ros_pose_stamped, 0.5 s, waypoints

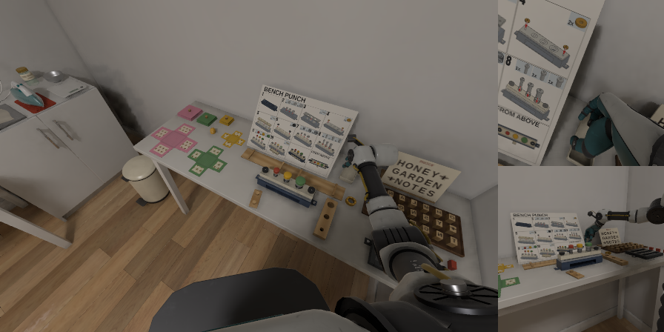R 548 -529 872, 21 23 -95, 73 -68 0, 20, tips 15 22 124, 15 71 126, 6 43 74, -10 40 66, -21 39 60. Base. Camera 70 -18 1517, 63 -10 -77, -17 -99 0
pose: {position: {x: 0.5480, y: -0.5288, z: 0.8720}, orientation: {x: -0.906, y: -0.395, z: -0.141, w: 0.063}}
gripper: {position: 0.0198}
thumb: {thumb_x: 0.0145, thumb_y: 0.0222, thumb_z: 0.1241}
index: {index_x: 0.0153, index_y: 0.0705, index_z: 0.1258}
middle: {middle_x: 0.0061, middle_y: 0.0435, middle_z: 0.0744}
ring: {ring_x: -0.0097, ring_y: 0.0401, ring_z: 0.0656}
little: {little_x: -0.0212, little_y: 0.0392, little_z: 0.0595}
base: {forward: 0.0000, left: 0.0000, turn_left: 0.000}

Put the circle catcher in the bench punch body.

pose: {position: {x: 0.5172, y: -0.6026, z: 0.8654}, orientation: {x: -0.909, y: -0.371, z: -0.177, w: 0.071}}
thumb: {thumb_x: 0.0147, thumb_y: 0.0223, thumb_z: 0.1242}
index: {index_x: 0.0152, index_y: 0.0700, index_z: 0.1252}
middle: {middle_x: 0.0060, middle_y: 0.0435, middle_z: 0.0745}
little: {little_x: -0.0210, little_y: 0.0393, little_z: 0.0596}
base: {forward: 0.0002, left: -0.0001, turn_left: 0.000}
